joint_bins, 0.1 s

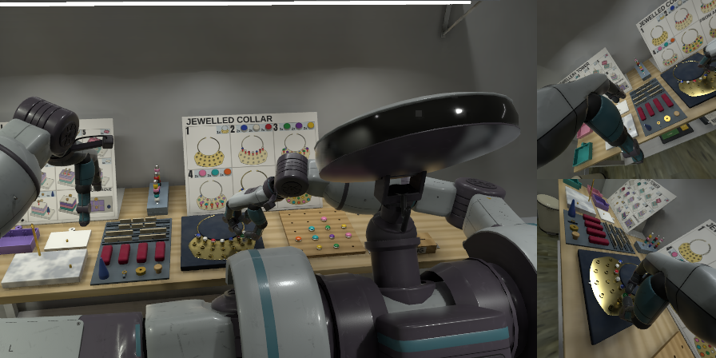R joints 111 26 -79 108 56 -63 35, 716 144 43, 4 5 -100, 67 74 7, 0, tips 24 42 134, 27 70 136, 9 55 79. L joints 97 94 -41 120 85 -74 29, 603 496 251, 0 0 -100, -100 0 0, 119, tips 21 14 152, 30 -130 154, 6 -130 154. Torso joints 284. Base. Camera -352 283 795, 87 -17 -47, -18 -98 2

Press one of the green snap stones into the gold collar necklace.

127 128 128 128 127 128 128 0 128 128 128 128 128 128 128 128 128 128 128 128 128 128 128 128 255 128 128 128 128 128 128 128 128 128 128 128 128 128
